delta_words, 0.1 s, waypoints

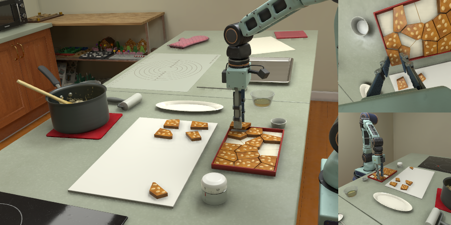R 188 522 1120, 0 100 1, -35 1 -94, 35. Base. Camera 574, -3 39 92, 100 8 0

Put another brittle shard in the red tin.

R down 6 tipaway 0 close 4 B500500500
